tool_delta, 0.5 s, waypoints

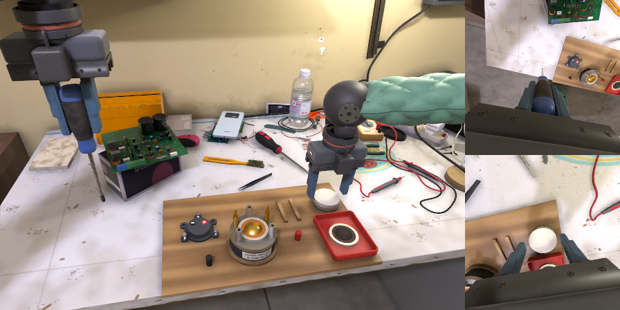R 216 453 535, 0 100 0, 98 0 17, 68. L -212 210 389, 0 100 -1, 98 1 18, 29. Camera 1261, 0 56 83, 100 -1 0

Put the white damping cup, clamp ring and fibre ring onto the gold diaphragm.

R500500527 L500500500500500500471
